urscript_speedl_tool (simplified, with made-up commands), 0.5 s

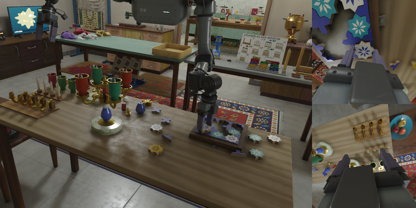R -548 248 1255, -13 95 -28, -86 3 51, 94. L 255 547 972, 0 100 0, -75 0 -66, 57. Base. Camera 605, 2 42 91, 100 -6 0

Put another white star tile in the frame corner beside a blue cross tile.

right: speedl(in_tool([0.000, 0.000, 0.000, 0.00, 0.00, 0.00]), a=5)
right: rq_move(0)
left: speedl(in_tool([-0.002, 0.000, 0.028, 0.00, 0.00, 0.01]), a=5)
left: rq_move(115)
set_base([0.000, 0.000, 0.000])
